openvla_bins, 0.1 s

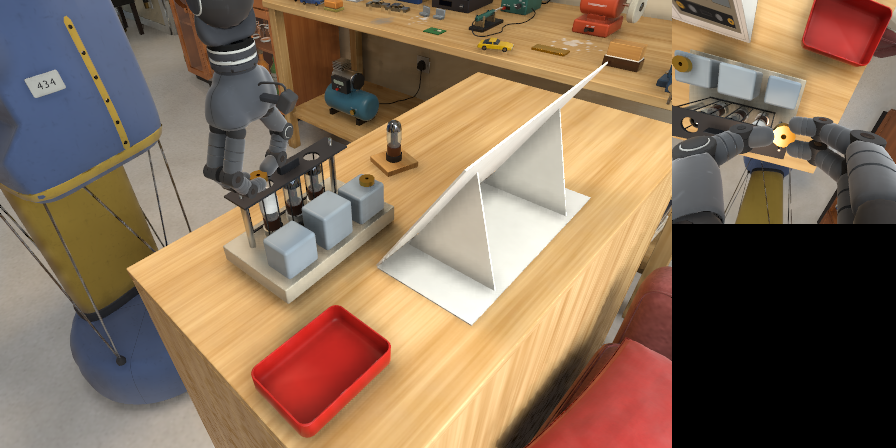R -116 -64 713, 7 77 64, -53 57 -63, 14, tips 0 -23 158, 15 15 160, -15 14 160. Camera 593, -7 -77 -63

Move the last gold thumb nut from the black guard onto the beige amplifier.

134 134 125 130 156 152 1 128 128 128 128 128 128 128 128 128
